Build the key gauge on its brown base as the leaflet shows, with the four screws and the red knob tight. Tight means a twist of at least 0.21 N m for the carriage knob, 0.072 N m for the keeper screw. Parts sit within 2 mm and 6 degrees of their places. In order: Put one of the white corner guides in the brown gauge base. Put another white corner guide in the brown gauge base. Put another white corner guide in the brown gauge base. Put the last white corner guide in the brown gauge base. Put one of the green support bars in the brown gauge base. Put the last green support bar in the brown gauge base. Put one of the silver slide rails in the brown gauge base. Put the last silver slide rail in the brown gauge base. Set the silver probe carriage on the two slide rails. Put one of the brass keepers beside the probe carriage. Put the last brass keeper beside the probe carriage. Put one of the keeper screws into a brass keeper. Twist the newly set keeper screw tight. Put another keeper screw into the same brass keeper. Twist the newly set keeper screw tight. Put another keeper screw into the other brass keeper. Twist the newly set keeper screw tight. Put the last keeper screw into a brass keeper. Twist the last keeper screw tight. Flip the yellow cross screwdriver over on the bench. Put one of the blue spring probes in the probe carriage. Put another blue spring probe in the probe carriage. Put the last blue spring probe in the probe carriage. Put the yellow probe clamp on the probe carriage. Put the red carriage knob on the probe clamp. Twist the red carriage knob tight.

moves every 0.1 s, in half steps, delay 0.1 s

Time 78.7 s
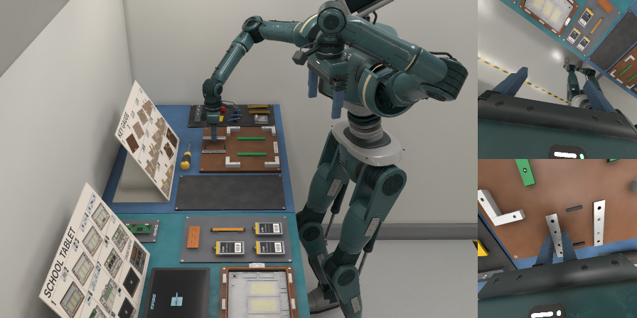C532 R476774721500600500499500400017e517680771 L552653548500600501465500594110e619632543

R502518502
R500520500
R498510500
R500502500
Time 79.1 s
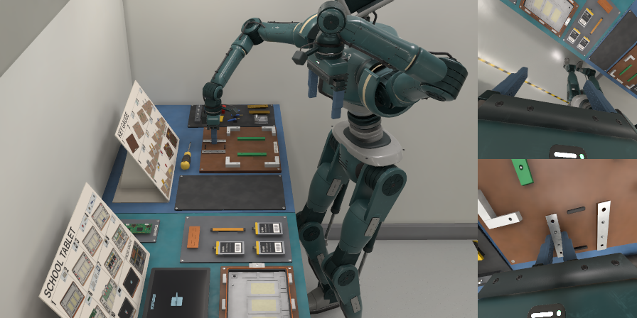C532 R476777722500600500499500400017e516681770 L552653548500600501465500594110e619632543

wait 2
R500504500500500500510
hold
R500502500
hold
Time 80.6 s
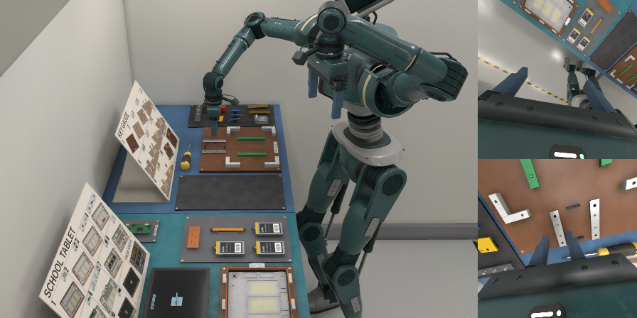C532 R477766723500600500491500400039e519676774 L552653548500600501465500594110e619632543

R546496546500588500500
R550500549500594500500
R550500549500598500500
R552500551500598500500
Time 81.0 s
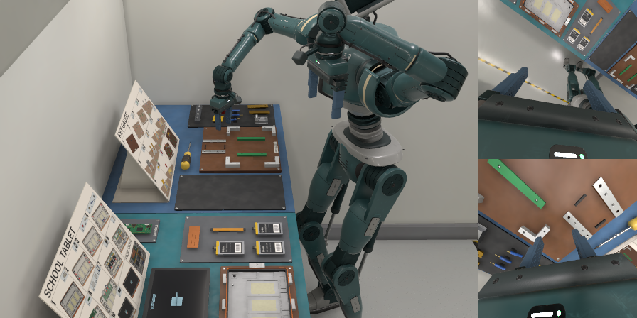C532 R486764732499600500436499423057e530674783 L552653548500600501465500594110e619632543

R552500551500596500500
R552500551500596500500
R550500549500596498500
R550500551500596498500
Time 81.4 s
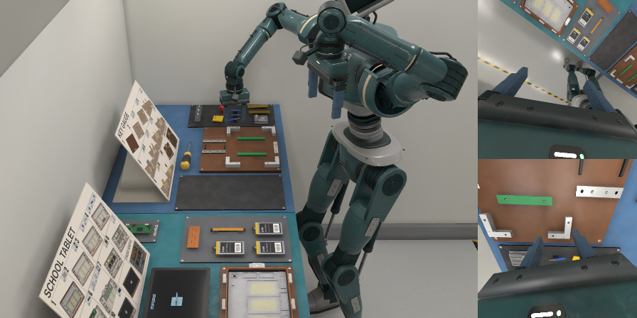C532 R497764742499600500401499483057e542671790 L552653548500600501465500594110e619632543

R550500549500596500500e565484520 Le502500500
R550500549500596500500e567486518
R550500549500596500500e569486516
R552500551500596500500
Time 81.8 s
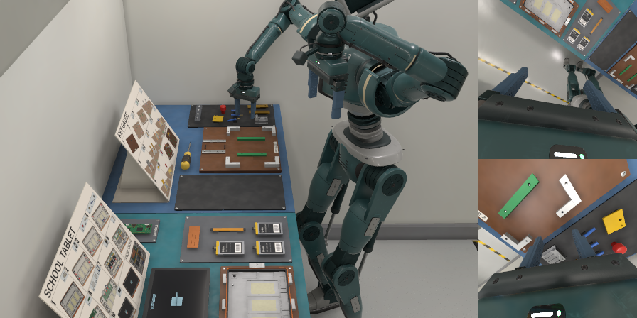C532 R508764753499600500415499552057e555668794 L552653548500600501465499594110e619632543

R552500551500596500500
R548502544500594500500e560490503
R541504540500590500500e552496501
R529514531500562500500e534496501
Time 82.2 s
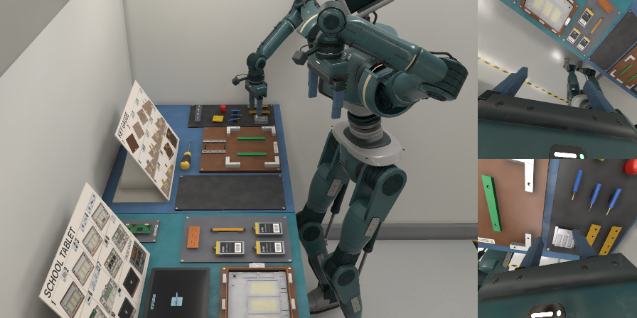C532 R519764763500600500468500595057e570665795 L552653548500600501465500594110e619632543

R522524522500532500500e512502499
R511524511500512500500
R504516502
R500508500
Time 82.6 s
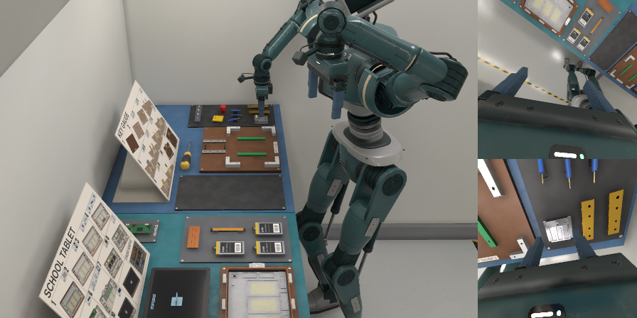C532 R523768768499600500499500600057e574665795 L552653548500600501465500594110e619632543

R500504500
hold
hold
hold
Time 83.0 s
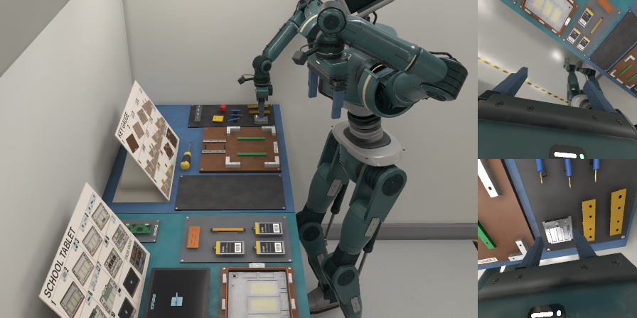C532 R523769768500600500499500600057e573665796 L552653548500600501465500594110e619632543

R498512502500502498500
R498524504500504498500
R498534504500504500500
R500534504
